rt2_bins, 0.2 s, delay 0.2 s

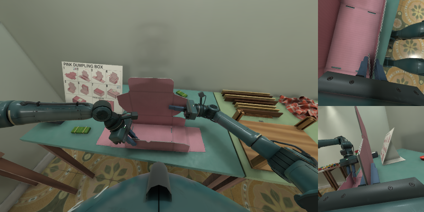R 514 -63 143, 9 99 10, 99 -8 -8, 2. L 372 115 56, -4 -41 -91, -100 9 1, 19. Base. Head 0 42. Camera 113 -1 510, 74 0 -67, 0 -100 0

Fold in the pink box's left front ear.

0 128 128 128 128 128 128 255 131 125 129 129 128 128 144 128 128 128 128 128
